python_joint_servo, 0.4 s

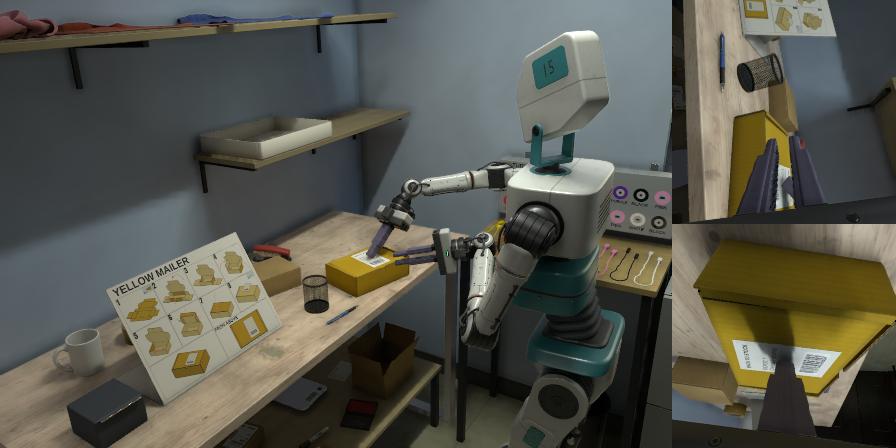R joints 77 30 -83 71 -71 49 -44, 621 -28 86, 23 68 -69, -95 32 -1, 0. L joints 19 0 -65 111 -61 -98 -33, 483 47 127, 92 33 -20, 23 -3 97, 14. Torso joints 382. Base. Camera -276 1493 850, 53 -78 -35, -84 -54 -5
right.servo_j([1.344, 0.530, -1.449, 1.234, -1.238, 0.857, -0.766])
right.gripper.move(0.000)
left.servo_j([0.337, -0.004, -1.135, 1.930, -1.067, -1.714, -0.577])
left.gripper.move(0.014)
torso.move(0.382)
base.move(0.000, 0.000, 0.000)

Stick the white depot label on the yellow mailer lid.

right.servo_j([1.410, 0.590, -1.511, 1.396, -1.269, 0.831, -0.625])
left.servo_j([0.339, -0.005, -1.135, 1.928, -1.069, -1.715, -0.576])
